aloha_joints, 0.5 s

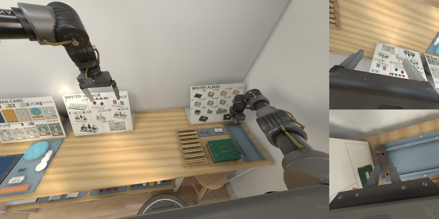R joints 56 39 -33 32 -69 -56 -33, 581 -608 52, 0 -31 -95, -100 0 0, 27. L joints 124 22 -120 91 -75 31 154, 563 219 379, 0 0 -100, 0 100 0, 110. Torso joints 802. Base. Camera 130 -10 713, 69 -9 -72, -13 -99 0
[2.167, 0.388, -2.086, 1.581, -1.301, 0.544, 2.694, 1.00, 0.975, 0.689, -0.584, 0.559, -1.205, -0.983, -0.578, 0.24, 0.802, 0.000, 0.000, 0.000]

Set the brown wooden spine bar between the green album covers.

[2.166, 0.388, -2.087, 1.580, -1.301, 0.545, 2.693, 1.00, 0.958, 0.668, -0.609, 0.505, -1.104, -0.946, -0.651, 0.24, 0.802, 0.000, 0.000, 0.000]
